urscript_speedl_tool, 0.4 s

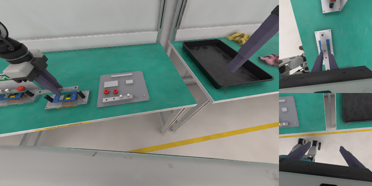R 317 157 198, 0 100 0, 100 0 -6, 128. L -392 349 276, 1 100 0, -16 0 99, 21. Base. Camera 443, 0 81 59, 100 0 0

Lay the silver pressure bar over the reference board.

speedl(in_tool([0.000, 0.000, 0.000, 0.00, 0.00, 0.00]), a=5) # right
rq_move(0) # right
speedl(in_tool([0.002, -0.001, 0.007, 0.00, 0.00, 0.00]), a=5) # left
rq_move(255) # left
set_base([0.000, 0.000, 0.000])
